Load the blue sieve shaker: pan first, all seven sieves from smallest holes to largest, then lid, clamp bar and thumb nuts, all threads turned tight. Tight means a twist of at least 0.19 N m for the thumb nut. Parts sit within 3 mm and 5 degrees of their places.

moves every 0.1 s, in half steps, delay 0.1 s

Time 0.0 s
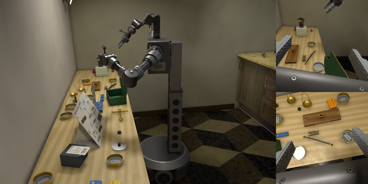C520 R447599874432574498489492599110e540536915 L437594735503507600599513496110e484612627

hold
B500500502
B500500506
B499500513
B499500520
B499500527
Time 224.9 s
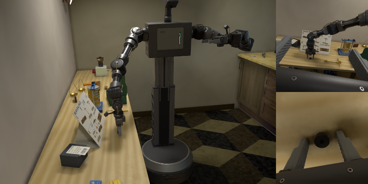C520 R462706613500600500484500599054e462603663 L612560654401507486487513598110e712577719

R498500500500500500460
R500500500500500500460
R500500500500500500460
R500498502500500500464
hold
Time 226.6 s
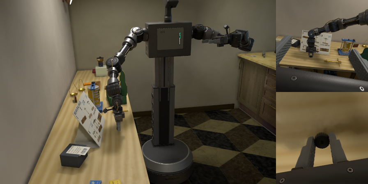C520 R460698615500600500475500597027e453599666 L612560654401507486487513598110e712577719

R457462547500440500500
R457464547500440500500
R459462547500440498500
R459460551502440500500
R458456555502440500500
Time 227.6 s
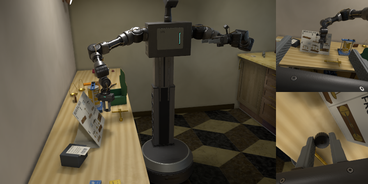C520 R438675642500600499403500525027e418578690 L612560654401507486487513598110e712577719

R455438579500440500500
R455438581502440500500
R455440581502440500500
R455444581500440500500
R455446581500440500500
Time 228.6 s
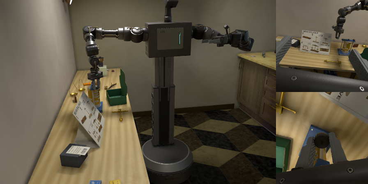C520 R415646684500600500432500426027e402548733 L612560654401507486487513598110e712577719

R455462581500444500500
R460468569500450500500
R466474558500458500500
R477492537502472500500
R487508520502484500500
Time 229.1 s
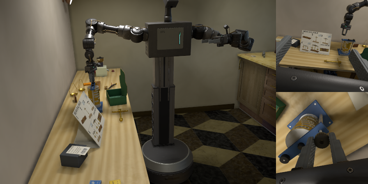C520 R404638702500600499470499405027e405536753 L612560655401507486487513598110e712577719

R495510505
R498504502
hold
hold
R502520500e497516495
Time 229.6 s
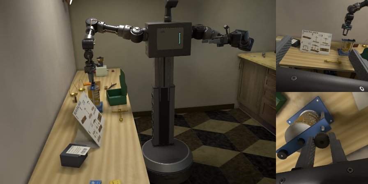C520 R403640704500600500475500403027e405535754 L612560654401507486487513598110e712577719

R501542496
R499550494
R499542496
R500530498
R500516502498500502500
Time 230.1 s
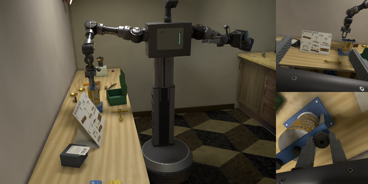C520 R403649703501600500475500403027e404539750 L612560654401507486487513598110e712577719

R502510502
R502510502
R500512500
R500512500
hold
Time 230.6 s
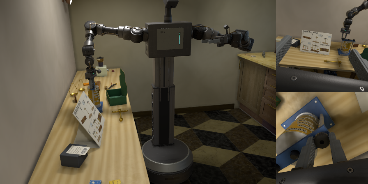C520 R403652703500600499475499403027e404540749 L612560654401507486487513598110e712577719

R502502500500500500500
hold
hold
R502502500500544500500
R502502500500590500500e499508506
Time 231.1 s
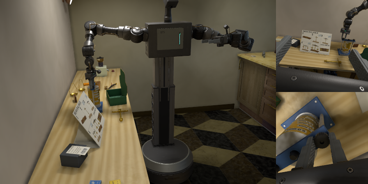C520 R403653703500600499473499404027e404541748 L612560654401507486487513598110e712577719

R502502500500614498500
R502502500500614498500
R502502500500614500500e499512508
R502502500500614498500
R502502500500616498500
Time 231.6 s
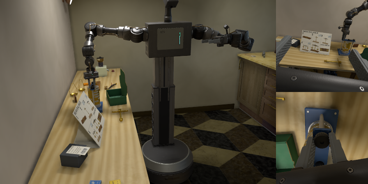C520 R403653703500600500405499469027e403543750 L612560654401507486487513598110e712577719

R502502500500614498500
R502502500498616498500e501512510
R502502500498614498500
R502502500498616498500
R500502500498614498500e501510510
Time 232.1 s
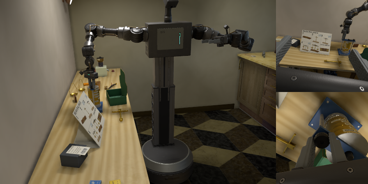C520 R403653703499600500423500564027e403545751 L612560654401507486487513598110e712577719

R500502500498616498500
R500502500498614498500
R500502500498616498500e501510510
R500502500498616500500
R500502500498616500500
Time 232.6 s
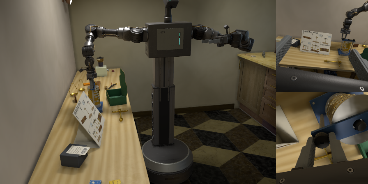C520 R403653703500600500513500599027e403547752 L612560654401507486487513598110e712578719

R500502500498614500500e500512512
R500502500498616500500
R500502502498616500500
R502502502498614500500
R502500502498616500500e502514514
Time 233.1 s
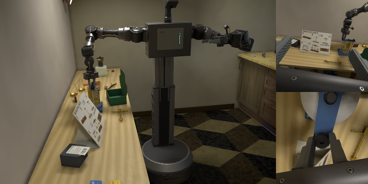C520 R403653703500600500591500541027e403550754 L612560654401507486487513598110e712577719

R502500502498614500500
R502500502498614500500
R502500502500614500500
R502500502500616500500e501514504
R502500502500614500500
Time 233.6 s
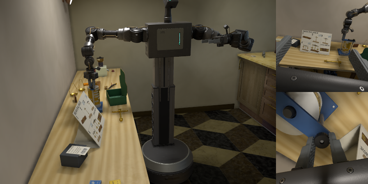C520 R403653703500600500583500445027e404552755 L612560654401507486487513598110e712578719

R502500502500606500500
R502500502500570500500
hold
R502500502500506500500
hold
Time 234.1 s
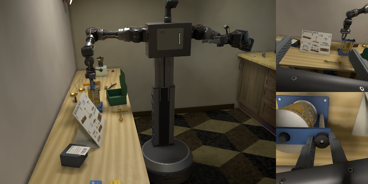C520 R403653703500600500537500407027e404553756 L612560654401507486487513598110e712578719

hold
R502500500500498500513
hold
hold
hold
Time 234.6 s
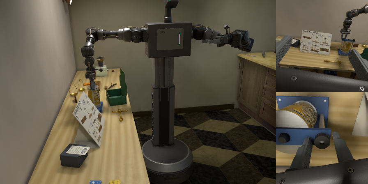C520 R403653703500600500536500407040e404553756 L612560654401507486487513598110e712578719

R500500500500492500500
R500500500500456500500e500502502
R500500500500414500500
R500500500500390500500
R500500500500386500500e499492496
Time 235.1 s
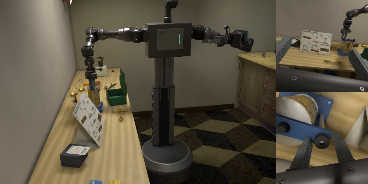C520 R403653703500600500570500428040e404553756 L612560654401507486487513598110e712578718

R500500500500384500500
R500500500500386500500
R500500502500386502500e500492498
R500498500500386502500
R500498500500384500500
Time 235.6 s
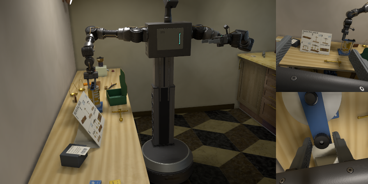C520 R403653703500600500598500522040e404551755 L612560654401507486487513598110e712578719

R500498500500384500500
R500500500500386500500e499490494
R500500500500386500500
R500502500500386502500e500496500
R500502502500386502500
